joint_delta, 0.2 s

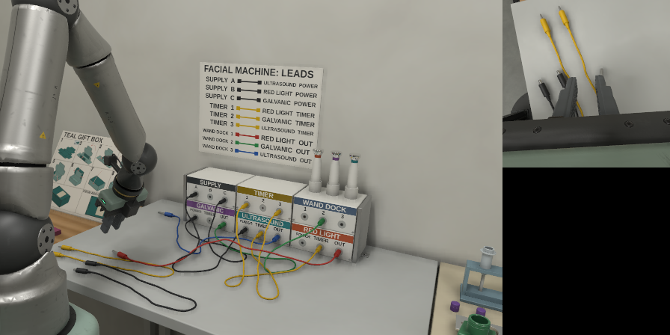R joints -29 14 -20 139 63 39 -132, 365 173 96, 3 51 -86, 100 -4 1, 23. Torso joints 526. Base. Camera -280 -630 509, 82 51 -25, 53 -84 4

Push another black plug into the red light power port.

R515503514526484530416501 B500500500
